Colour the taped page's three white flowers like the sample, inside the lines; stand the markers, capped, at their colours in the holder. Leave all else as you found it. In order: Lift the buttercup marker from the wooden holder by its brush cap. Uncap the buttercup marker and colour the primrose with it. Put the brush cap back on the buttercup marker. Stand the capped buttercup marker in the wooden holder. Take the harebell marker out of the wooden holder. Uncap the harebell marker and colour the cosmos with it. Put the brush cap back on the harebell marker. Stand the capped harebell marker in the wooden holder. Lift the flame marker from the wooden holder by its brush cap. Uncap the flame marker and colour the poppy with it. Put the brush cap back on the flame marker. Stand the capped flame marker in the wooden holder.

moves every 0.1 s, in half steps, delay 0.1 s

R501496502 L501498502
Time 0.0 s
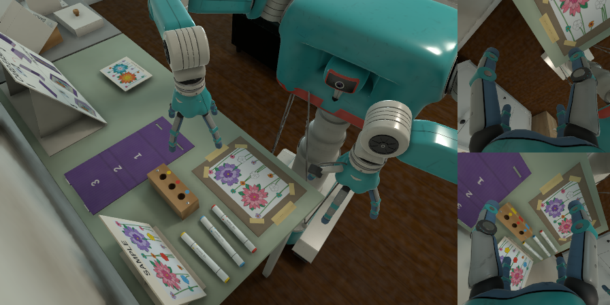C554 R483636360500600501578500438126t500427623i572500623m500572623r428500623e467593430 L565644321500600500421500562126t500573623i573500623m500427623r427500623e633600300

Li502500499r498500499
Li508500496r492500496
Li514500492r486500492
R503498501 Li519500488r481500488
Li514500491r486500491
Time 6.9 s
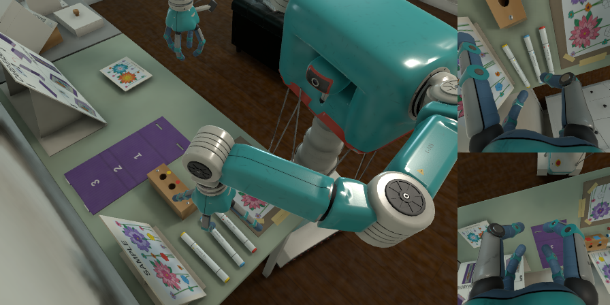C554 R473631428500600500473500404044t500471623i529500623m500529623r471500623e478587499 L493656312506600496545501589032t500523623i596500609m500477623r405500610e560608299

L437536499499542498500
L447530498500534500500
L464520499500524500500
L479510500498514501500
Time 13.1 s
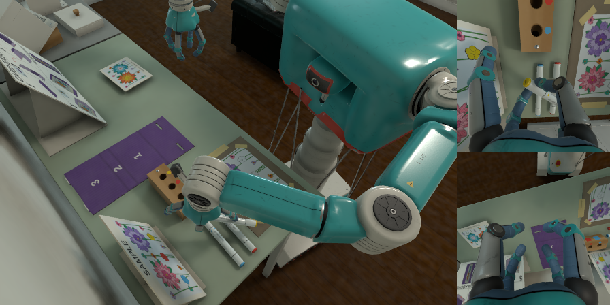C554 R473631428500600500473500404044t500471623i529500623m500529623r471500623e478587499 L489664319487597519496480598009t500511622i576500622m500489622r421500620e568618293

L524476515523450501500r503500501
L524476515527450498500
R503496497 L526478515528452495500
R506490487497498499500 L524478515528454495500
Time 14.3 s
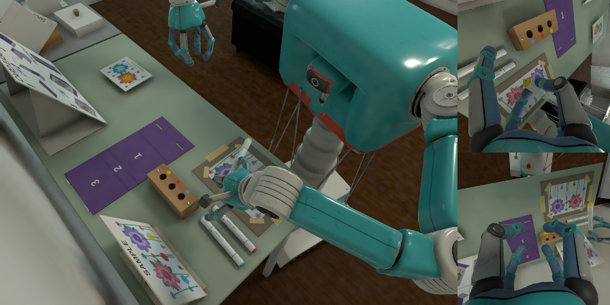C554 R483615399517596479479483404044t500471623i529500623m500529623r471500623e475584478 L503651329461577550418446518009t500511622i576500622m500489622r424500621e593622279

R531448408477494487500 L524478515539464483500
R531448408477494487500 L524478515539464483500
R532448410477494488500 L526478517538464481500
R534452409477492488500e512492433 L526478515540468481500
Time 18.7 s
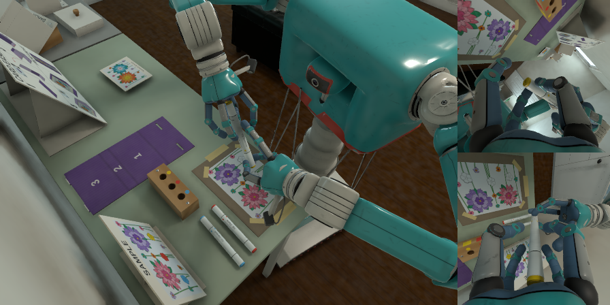C554 R507624349535582455482459411040t500474623i527500623m500527623r473500623e478594443 L516639338444545569422500437009t500511622i554500627m500489622r402500607e613624276

R509510495t500505500i495500500m500495500r505500500
R509510495501500497500t500505500i495500500m500495500r505500500
R509510495501500497500t500505500i495500500m500495500r505500500
R507506496t500505500i495500500m500495500r505500500
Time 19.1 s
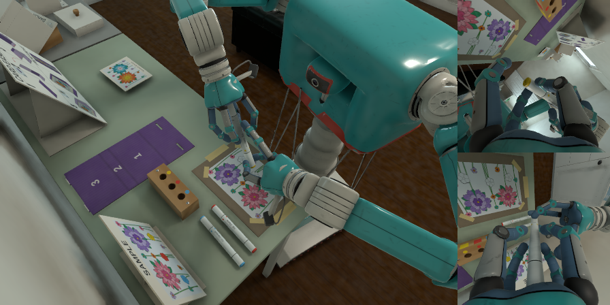C554 R508627347536582456482459410027t500481623i521500623m500521623r479500623e478596441 L516639338444546569422500437009t500511622i554500627m500489622r402500607e613624276

R505506496t500505500i495500500m500495500r505500500
R506504498t500505500i495500500m500495500r505500500
Rt500505500i495500500m500495500r505500500
Rt500501500i497500500m500495500r505500500
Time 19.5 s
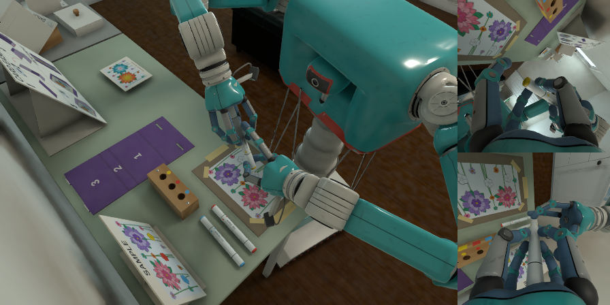C554 R509627347536582456482459410017t500485624i517500623m500516623r484500623e478596441 L516640338444546569422501437009t500511622i554500627m500489622r402500607e613624276

Ri500500499m500495500r505500500
Ri500500499m500494500r506500500
Rt500500499m500496499r506500499
Rt500503499i497500499r502500499
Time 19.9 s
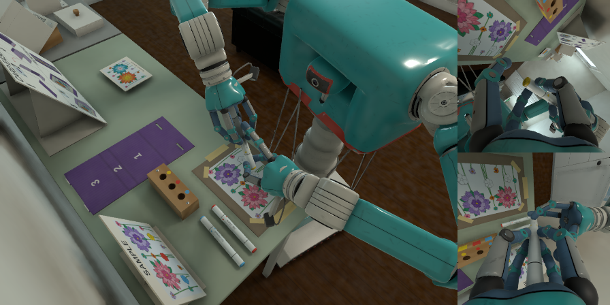C554 R509627347536582456482459410014t500485624i517500623m500512624r489500624e478596441 L516640338444546569422501437009t500511622i554500627m500489622r402500607e613624276

Rt500512494i484500492m500485491r514500491
Rt500520488i473500483m500474481r525500481
Rt500525483i467500475m500467473r532500473
Rt500524484i468500476m500468474r530500475
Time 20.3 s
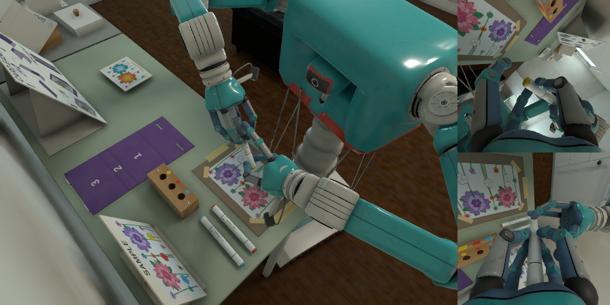C554 R509627347536582456482459410010t500487623i515500623m500510623r491500622e478596441 L516640338444546569422501437009t500511622i554500627m500489622r402500607e613624276

hold
Rm500469475r529500476
hold
R504500501
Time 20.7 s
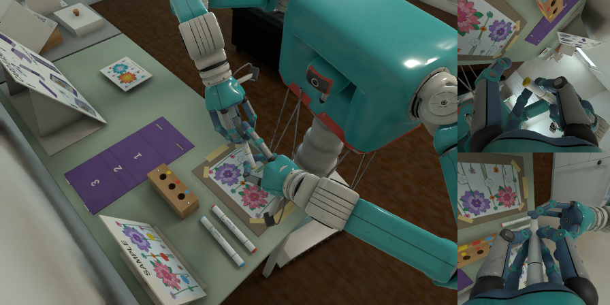C554 R509627347536582455482459410009t500487623i515500622m500510623r491500622e479596441 L516640338444546569422501437009t500511622i554500627m500489622r402500607e613624276

R501492504
R496484508
R495482510
R493480511
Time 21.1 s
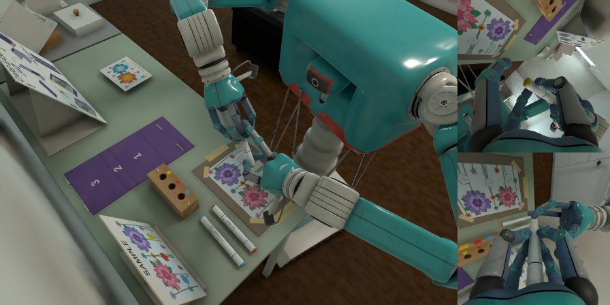C554 R508626348536582456482459410009t500487623i515500623m500510623r491500622e478595442 L516639339444545569422500437009t500511622i554500627m500489622r402500607e612624276

R492474513
R488466516
R486460521
R485458524
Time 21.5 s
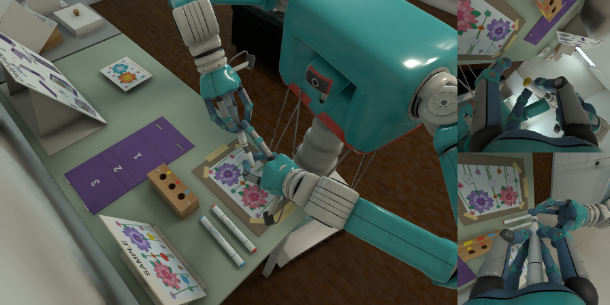C554 R505620351536582456482459410009t500487623i515500623m500510623r492500622e478593444 L516639338444545569422500437009t500511622i554500627m500489622r402500607e613624276

R483458526503500501500
R486468530507504502500
R500508534519514506500e501474516
R514554536530522509500e503478510
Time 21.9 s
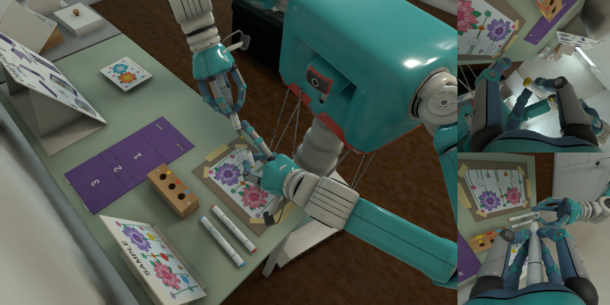C554 R503616357532586460479465409009t500487623i515500623m500510623r492500622e477588448 L516639338444545569422500437009t500511622i554500627m500489622r402500607e613624276

R522578535535526512500m501469475r529499477
R524586534535528512500i468499476m501469475r529499477
R525586532534530514500i468499476m501469475r529499477
R525588532533530517500m501469475r529499477
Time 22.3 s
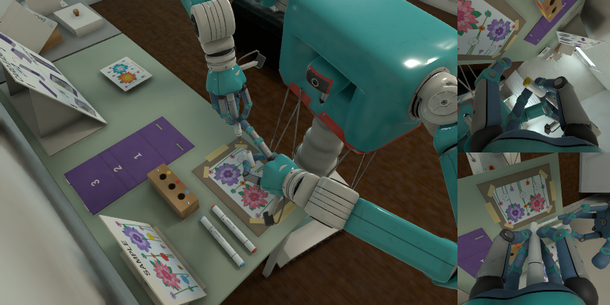C554 R507635365517596478461486409009t500487623i515500623m500510623r492500622e479587446 L516639338444545569422500437009t500511622i554500627m500489622r402500607e613624276

R525588532531530517500i468499475m502469474
R524586530529528518500i468499475m502469474e516502463
R520578523521522514500i468499475m502469474e514506466
R514566517513514508500i468499476m502469475r529499477
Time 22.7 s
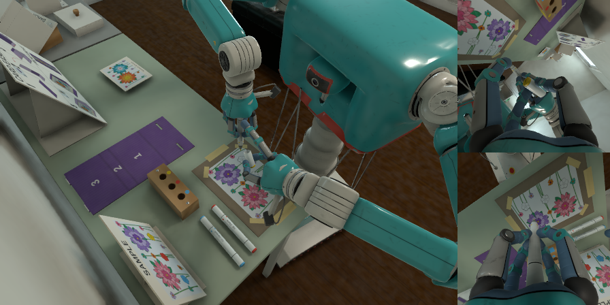C554 R511654372502600496445498417009t500487623i515500623m500510623r492500622e482588439 L516639338444545569422500437009t500511622i554500627m500489622r402500607e613624276

R507548508508508504500i467499476m502469475r528499477
R503528503t501523484i467499475m502469474
R503510501t501523484i467499475m502469475r528499477
Rt501523484i467499475m502469475r528499477
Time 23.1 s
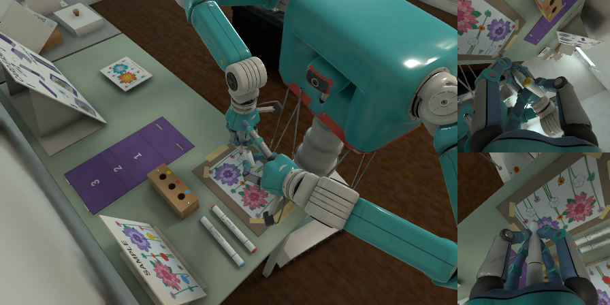C554 R512661373500600500442500419009t500487623i515500623m500510623r492500622e482591436 L516639338444545569422500437009t500511622i554500627m500489622r402500607e613624276

Rt501523484i467499475m502469475r528499477
Rt501523484i467499475m502469475r528499477
R503498501t501523484i467499475m502469475r528499477
R503502503t501523484i467499475m502469475r528499477
R504506505t501523484i467499475m502469475r528499477
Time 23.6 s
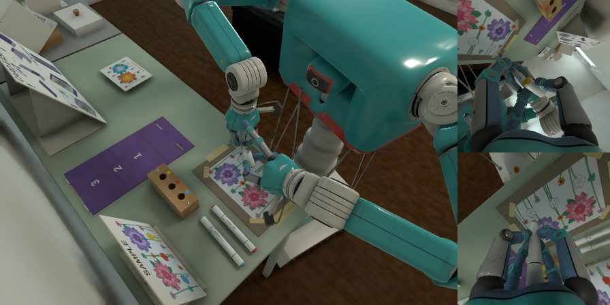C554 R512662373500600500442500419009t500487623i515500623m500510623r492500622e482591436 L516639338444545569422500437009t500511622i554500627m500489622r402500607e613624276

R504506505t501523484i467499475m503469475r528499477
R504506507t501523484i467499475m503469475r528499477
R504508507t501523484i467499475m503469475r528499477
R502508508t501523484i467499475m503469475r528499477
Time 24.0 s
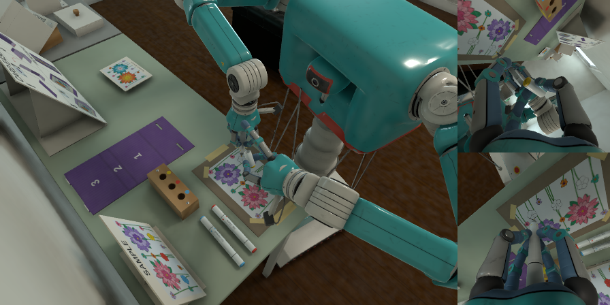C554 R512664374500600500442500419009t500487623i515500623m500510623r492500622e481592437 L516639338444545569422500437009t500511622i554500627m500489622r402500607e613624276

R500496500t501523484i467499475m503469475r528499477
Rt501523484i467499475m503469475r528499477
Rt501523484i467499475m503469475r528499477
Rt501523484i467499475m503469475r528499477
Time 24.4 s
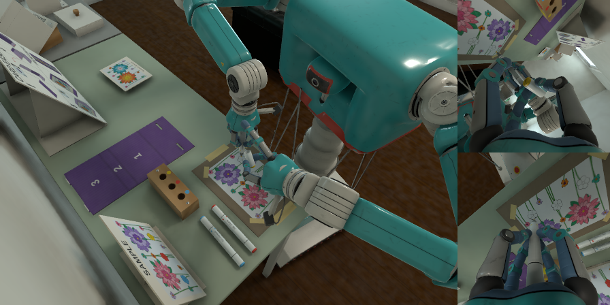C554 R512664374500600500442500419009t500487623i515500623m500509623r492500622e481592437 L516639338444545569422500437009t500511622i554500627m500489622r402500607e613624276

Rt501523484i467499474m503469474r528499477
Rt501523484i467499474m503469474r528499477
Rt501523484i467499474m503469475r528499477
R503500503t501523484i467499474m503470475r528499477
R504506505t501523484i467499474m503470475r528499478
R504508507t501523484i467499474m503470475r528499478
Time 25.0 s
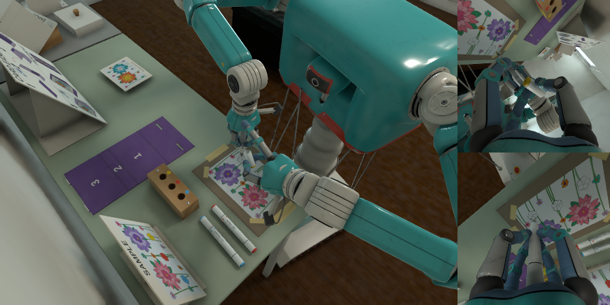C554 R513665374500600500442500419009t500487623i515500623m500510623r492500622e481592437 L516639338444545569422500437009t500511622i554500627m500489622r402500607e613624276

R504506505t501523484i467499474m503470475r528499478
R501504504t501523484i467499474m503470475r528499478
R501504502t501523484i467499474m503470475r528499478
R500504500t501523484i467499474m503470475r528499478
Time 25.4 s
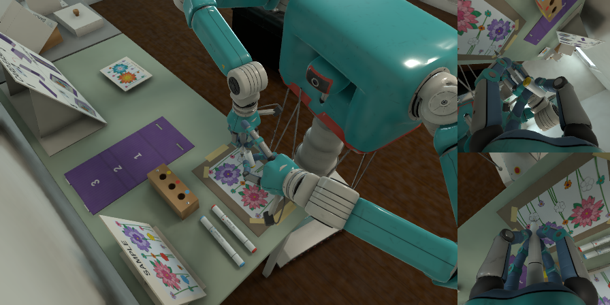C554 R513666375500600500442500419009t500487623i515500623m500510623r492500622e481593437 L516639338444545569422500437009t500511622i554500627m500489622r402500607e613624276

R502504499t501523484i467499474m503470475r528499478
R503504501t501523484i467499474m503470475r528499478
R503504501t501523484i466499474m503470475r528498478
R503504501t501524484i466499473m504470475r527498478
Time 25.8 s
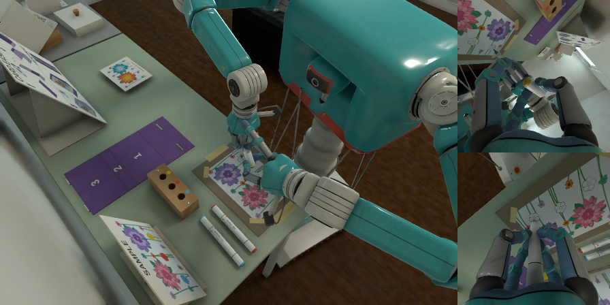C554 R513668375500600500442500419009t500487623i515500623m500510623r492500622e481594437 L516639338444545569422500437009t500511622i554500627m500489622r402500607e613624276

R502504499t501524484i466499473m504470475r527498478
R500504500t501524484i467499474m504470475r527498478
R501498502t501523484i466499473m504470475r527498478
Rt501523484i466499473m504470475r527498478
Rt501523484i466499473m504470475r527498478
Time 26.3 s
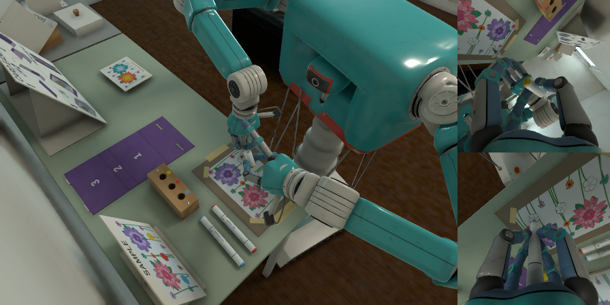C554 R513668375500600500442500419009t500487623i515500623m500509623r492500622e481594437 L516639338444545569422500437009t500511622i554500627m500489622r402500607e613624276

Rt501523484i466499473m504470475r527498478
Rt501523484i466498473m504470475r527498479
Rt501523484i466498473m504470475r527498479
Rt501523484i466498473m504470475r527498479
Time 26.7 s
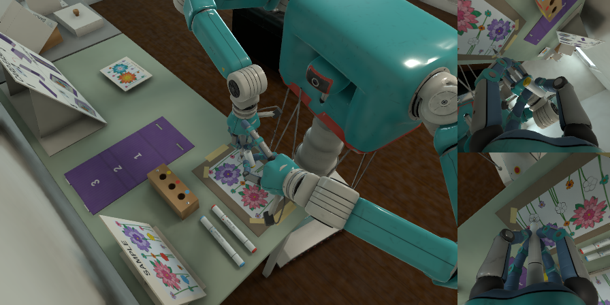C554 R513668375500600500442500419009t500487623i515500623m500509623r492500622e481594437 L516639338444545569422500437009t500511622i554500627m500489622r402500607e613624276

Rt501523484i466498473m504470475r527498479
R502498499t501523484i466498473m504470475r527498479
R504498501t501524484i466498473m504470475r527498479
R505498503t501524484i466498473m504470475r527498479
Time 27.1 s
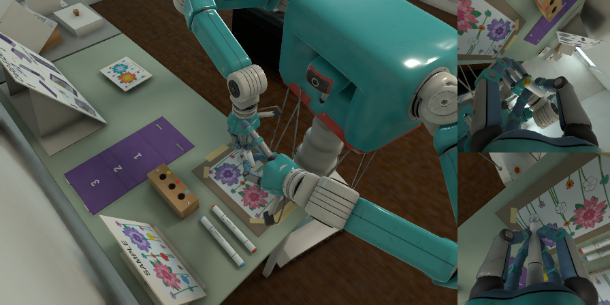C554 R513668375500600500442500419009t500487623i515500623m500510623r492500622e481594437 L516639338444545569422500437009t500511622i554500627m500489622r402500607e613624276

R501498504t501524484i467498474m504470476r527498479
R497498503t501524483i467498473m504470475r527498479
R494498502t501524483i466498473m504470475r527498479
R496498499t501524484i467498474m504470476r527498480
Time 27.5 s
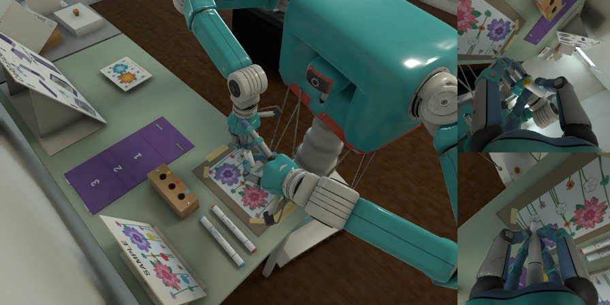C554 R513668376500600500442500419009t500487623i515500622m500510623r492500622e481594437 L516639338444545569422500437009t500511622i554500627m500489622r402500607e613624276

R497498497t501524484i467498474m504470476r527498480
R500500494t501523484i467498473m504470475r527498479
R504498494t501524484i466498473m504470475r527498479
R508498498t501523484i466498472m504470475r527498479
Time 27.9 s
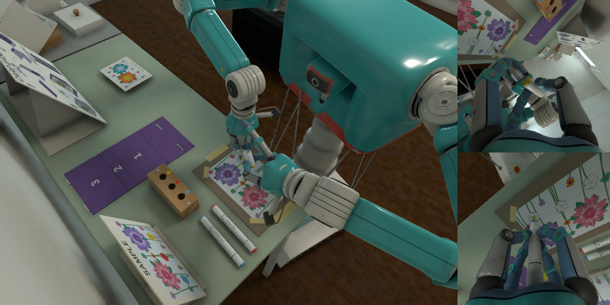C554 R512668375500600500442500419009t500487623i515500622m500510623r491500622e481595437 L516639338444545569422500437009t500511622i554500627m500489622r402500607e613624276

R508498499t501523484i467498474m504471476r526498480
R509498503t501517490i474498483m505478485r518498488
R506498506t501518489i474498482m505478485r518498488
R502498508t501518489i473498481m505478485r518498488
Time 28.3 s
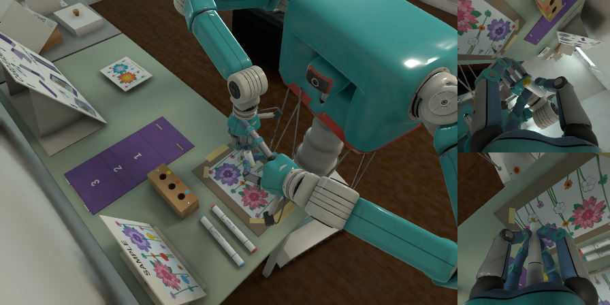C554 R513668375500600500442500419010t500487623i515500622m500510623r491500623e481595436 L516639338444545569422500437009t500511622i554500627m500489622r402500607e613624276

R498498507t501518489i473498481m505478485r519498488
R495500504t501518489i473498481m505478485r519498488
R494498502t501518489i473498481m505478485r519498488
R493498498t501520488i471498479m505476483r521498486
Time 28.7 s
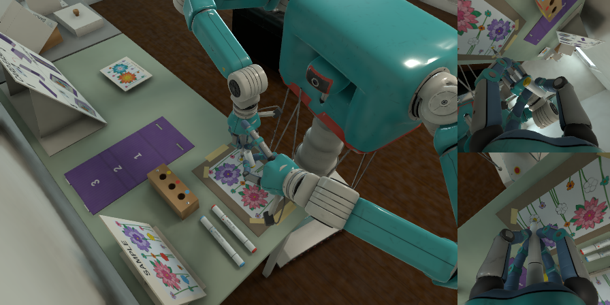C554 R513668376500600500442500419010t500487623i515500622m500510623r491500623e481595437 L516639338444545569422500437009t500511622i554500627m500489622r402500607e613624276

R491500497t501518489i473498481m505478485r519498488
R492498496t501519488i472498480m505477484r519498487
R498498494t501521487i469498477m505474481r522498484
R503498491t501522486i468498476m505473480r524498483
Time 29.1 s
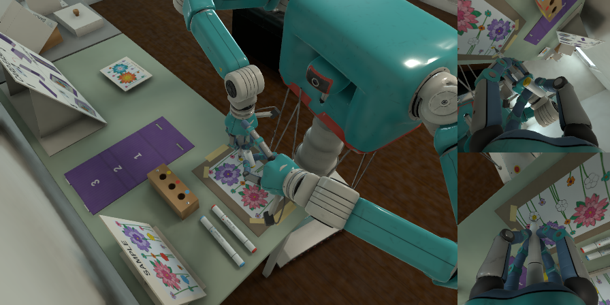C554 R511668375500600500442500419010t500487623i515500622m500510623r491500623e481595437 L516639338444545569422500437009t500511622i554500627m500489622r402500607e613624276

R508498491t501521486i470498477m505474481r523498484
R509498495t501522486i469498476m505473480r524498483
R510498499t501518489i473498481m505478485r518498488
R513498500t501518489i473498481m505478485r518498488
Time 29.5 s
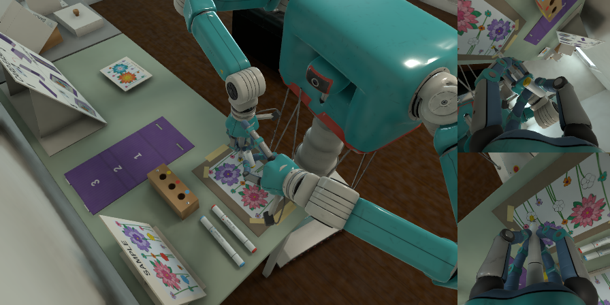C554 R512668373500600500442500419009t500487623i514500622m500510623r491500623e481595436 L516639338444545569422500437009t500511622i554500627m500489622r402500607e613624276

R512498505t501518489i473498481m505478485r518497488
R509498508t501518489i473498481m505478485r519497488
R505498509t501518489i473498481m505478485r519497488
R505498509t501518489i473498481m505478485r519497488
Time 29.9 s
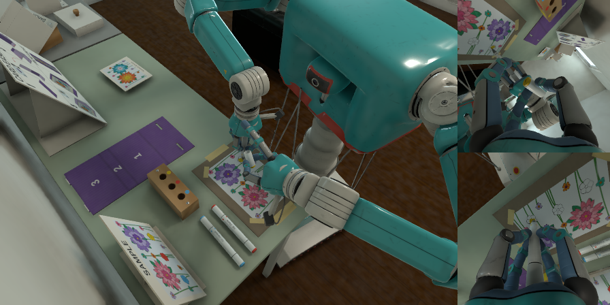C554 R514668374500600500442500419010t500487623i514500622m500510623r491500623e481595436 L516639338444545569422500437009t500511622i554500627m500489622r402500607e613624276

R501500510t501518489i473498481m505478485r519497488
R499500511t501518489i473498481m505478485r519497488
R495500510t501519488i472498480m505477484r519497487
R492500507t501521486i469498477m505474481r523498484
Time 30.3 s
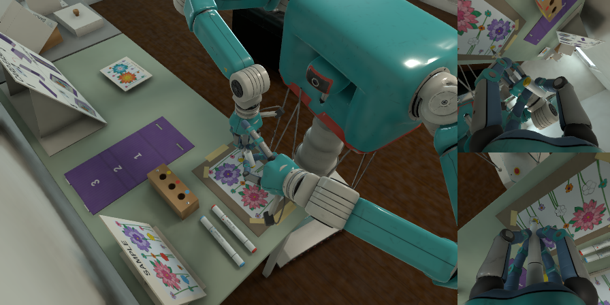C554 R514668376500600499442499419010t500487623i514500622m500510623r491500623e481595437 L516639338444545569422500437009t500511622i554500627m500489622r402500607e613624276

R491498505t501523484i467498474m505472478r525498481
R490498501t501524483i466498472m505470476r527498479
R491498497t501521486i469498477m505474481r522497484
R492498494t501517490i474498483m506478485r518497489
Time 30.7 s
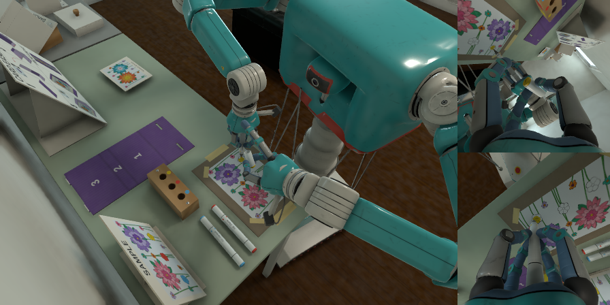C554 R512668376500600500442500419009t500487623i514500622m500510623r491500622e480595438 L516639338444545569422500437009t500511622i554500627m500489622r402500607e613624276

R496500493t501518489i473498481m506478485r518497488
R498498492t501518489i473498481m506478485r518497488
R498498492t501520488i471498479m505476483r521497486
R498498494t501521486i470498477m505475481r522497484
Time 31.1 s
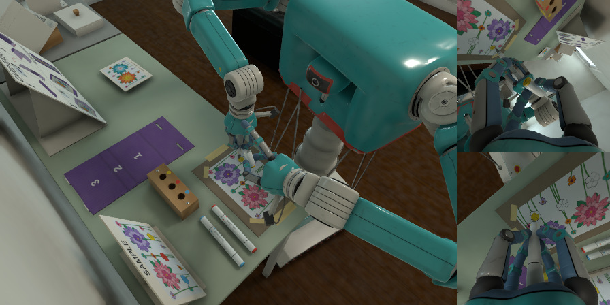C554 R511668375500600500442500419010t500487623i514500622m500510623r491500623e480595437 L516639338444545569422500437009t500511622i554500627m500489622r402500607e613624276

Rt501518489i473498481m506478485r518497488
Rt501518489i473498481m506478485r518497488
R500498500t501518489i473497481m506478485r518497488
Rt501518489i473497481m506478485r518497488
R502498499t501518489i473497481m506478485r518497488
R506498498t501518489i473497481m506478485r518497488
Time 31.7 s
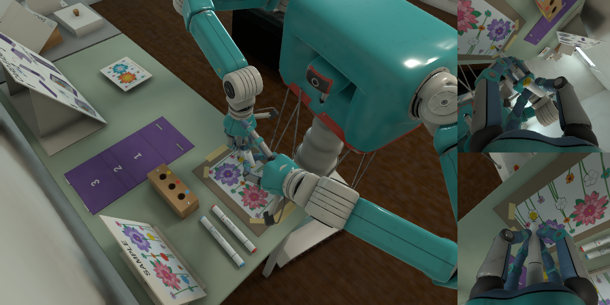C554 R510668374500600500442500419010t500487623i514500622m500510623r491500623e481596437 L516639338444545569422500437009t500511622i554500627m500489622r402500607e613624276

R510498497t501518489i473497481m506478485r518497488
R510498497t501518489i473497481m506478485r518497488
R508498498t501519489i473497481m506478485r518497488
R507498496t501519489i473497481m506478485r518497488
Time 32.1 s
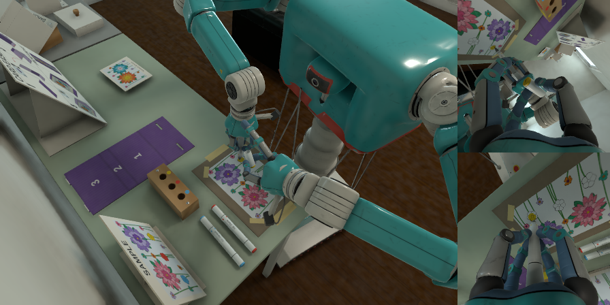C554 R512668373500600500442500419010t500487623i514500622m500510623r491500623e481596436 L516639338444545569422500437009t500511622i554500627m500489622r402500607e613624276

R507498496t501519489i473497481m506478485r518497488
R507498496t501519489i473497481m506478486r518497489
R508500498t501519489i473497481m506478486r518497489
R507498502t501519488i473497481m506478485r518497488
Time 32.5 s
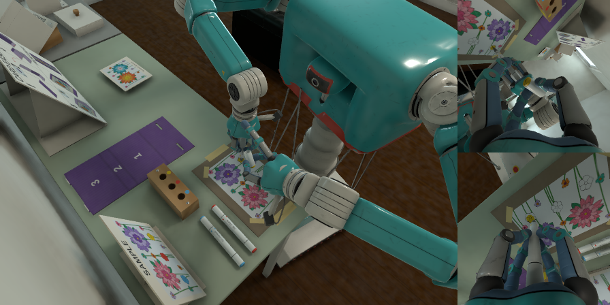C554 R513668372500600500442500419010t500487623i514500622m500510623r491500623e482596435 L516639338444545569422500437009t500511622i554500627m500489622r402500607e613624276

R508498504t501520487i471497479m505476483r521497486
R506498506t501521486i469497477m505474481r522497485
R506498506t501518489i473497481m506478485r518497489
R506500504t501518489i473497481m506478485r518497489
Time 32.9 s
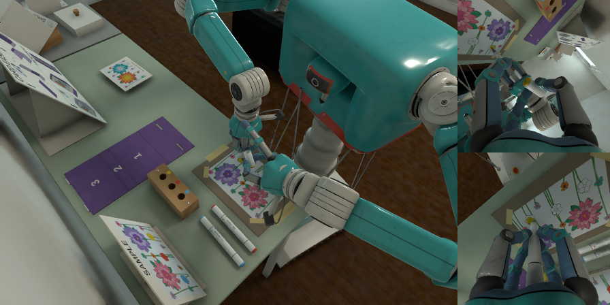C554 R514668373500600500442500419010t500487623i514500622m500510623r491500623e482595435 L516639338444545569422500437009t500511622i554500627m500489622r402500607e613624276

R508500504t501518489i473497481m506478485r518497489
R508498506t501520487i471497478m506476482r521497486
R506498506t501522485i468498475m505473479r524497483
R502498508t501523484i467498474m505472478r525497482
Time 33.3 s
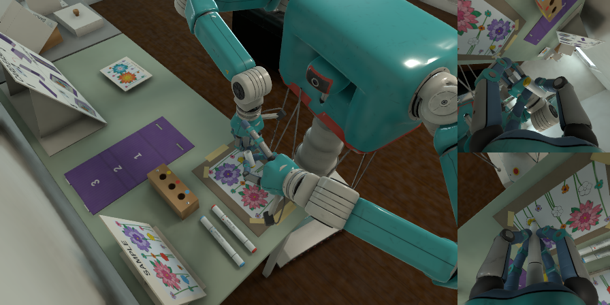C554 R515668374500600500442500419010t500487623i514500622m500510623r491500623e482595435 L516639338444545569422500437009t500511622i554500627m500489622r402500607e613624276

R501500508t502518489i473497481m506478486r518497489
R498500507t502518489i473497481m506478486r518497489
R498500507t502519488i472497480m506478484r519497488
R498500507t502521486i469497477m505474481r522497485
